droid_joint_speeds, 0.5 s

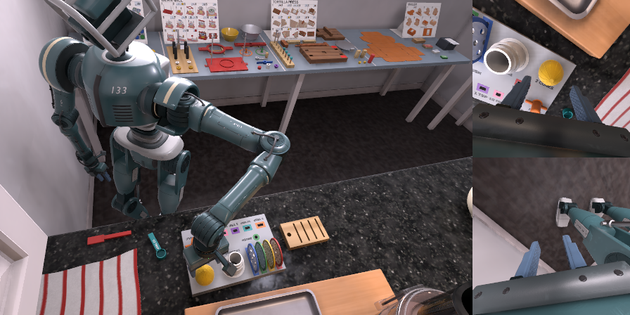R joints 2 27 -113 25 30 19 -113, 3 -335 478, -8 26 -96, -21 94 28, 40. L joints 96 90 -100 105 -93 84 70, 369 486 1025, 3 2 -100, 82 -57 1, 69. Torso joints 485. Base. Camera 630 595 1814, -64 -18 -74, -39 91 12

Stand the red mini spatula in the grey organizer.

[0.00, 0.00, 0.00, 0.00, 0.00, 0.00, 0.00, 0.63, 0.06, 0.01, 0.09, 0.01, 0.04, 0.14, -0.01, 0.68, 0.000, 0.000, 0.000, 0.000]
